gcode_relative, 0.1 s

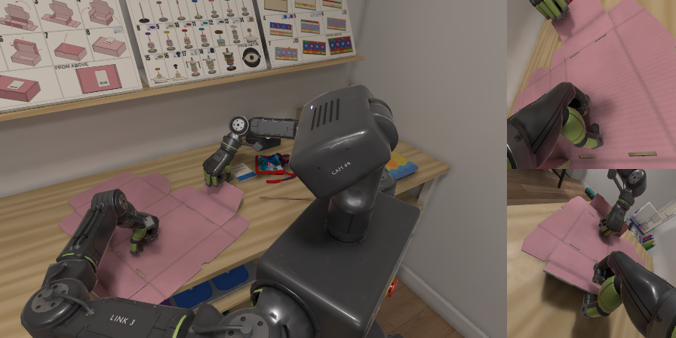R 516 -226 797, 2 4 -100, 12 99 4, 9, tips 16 17 107, 20 37 69, 6 44 74, -10 41 66, -21 39 60. L 538 59 744, -3 18 -98, -22 96 18, 9, tips 17 -17 107, 20 -37 68, 6 -44 74, -10 -40 66, -22 -39 60. Base. Camera -79 387 1466, 49 -66 -57, -80 -61 2

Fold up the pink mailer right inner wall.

T1 G91 G1 X-0.7 Y4.2 Z3.0 A0.7 B-0.1 C0.0 S9.0
T2 G91 G1 X0.0 Y0.0 Z0.0 A0.0 B0.0 C0.0 S8.5
